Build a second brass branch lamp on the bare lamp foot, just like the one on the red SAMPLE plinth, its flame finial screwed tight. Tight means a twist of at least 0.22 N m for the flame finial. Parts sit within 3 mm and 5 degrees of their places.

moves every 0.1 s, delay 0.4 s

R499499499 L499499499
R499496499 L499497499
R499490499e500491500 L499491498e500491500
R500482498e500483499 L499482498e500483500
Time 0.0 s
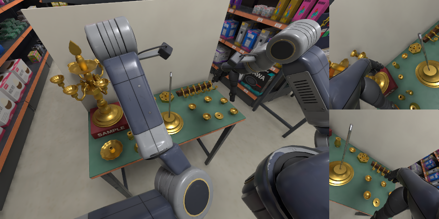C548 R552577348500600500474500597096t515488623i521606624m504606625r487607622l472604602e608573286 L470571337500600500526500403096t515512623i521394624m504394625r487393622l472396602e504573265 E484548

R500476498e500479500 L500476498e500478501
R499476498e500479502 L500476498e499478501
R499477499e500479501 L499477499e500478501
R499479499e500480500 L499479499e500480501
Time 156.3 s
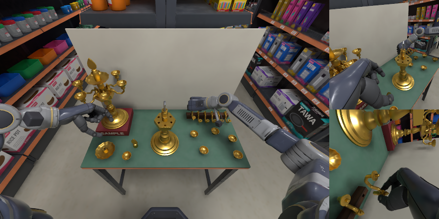C547 R536637381500579561400500500000t515537624i517558626m507544565r490541558l479541552e598591285 L443593319552585493459518411032t515486624i515421625m506457574r490460566l479461559e376592238 E500547

R477465453498496500500r500502499e512479494
R477466453498496500500e509480497
R477466454498496501500e507480499
R477468455498496500500e502480504
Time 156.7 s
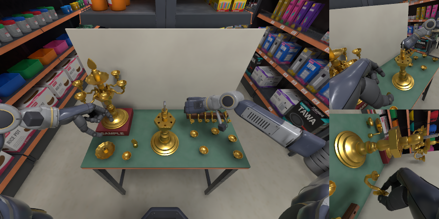C547 R527622362497580559400500495000t515537624i517558626m507545563r490542556l478542551e606583280 L443593319552585493459518411032t515486624i515421625m506457574r490460566l479461559e376592238 E500547

R476475464e499482509
R474483474499499500500e491486517
R470490485498501501500e485489524
R469497493498503500500e479492529
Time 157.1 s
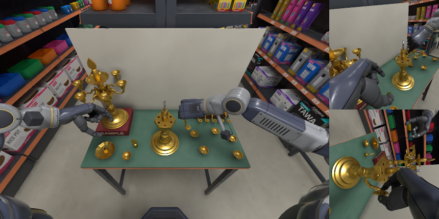C547 R517607342494582557401500489000t515537624i517558626m507545563r490543556l478542551e611573278 L443593319552585493459518411032t515486624i515421625m506457574r490460566l479461559e376592238 E500547

R471503500499504500500e477495528
R476505504499505500500
R486503503
hold
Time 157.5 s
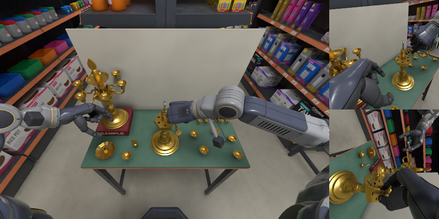C547 R505601333494583555401500489000t515537624i517558626m507545563r490543556l478542551e608567285 L443593319552585493459518411032t515486624i515421625m506457574r490460566l479461559e376592238 E500547

hold
hold
hold
R500499499
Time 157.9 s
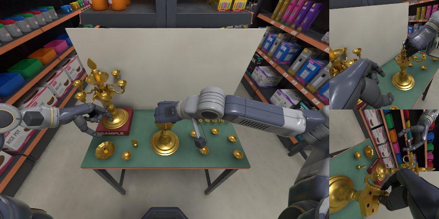C547 R496603334497584554400501494000t515537624i517558626m507545563r490543556l478542551e599565294 L443593319552585493459518411032t515486624i515421625m506457574r490460566l479461559e376592238 E500547

hold
R501500499
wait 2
R500499499
hold
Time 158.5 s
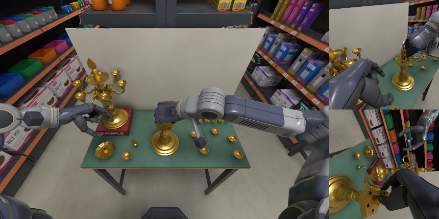C547 R496603334497584554400500494000t515537624i517558626m507545563r490543556l478542551e599565295 L443593319552585493459518411032t515486624i515421625m506457574r490460566l479461559e376592238 E500547

R500500500
R501503500500501500500
R501505499
R501506499
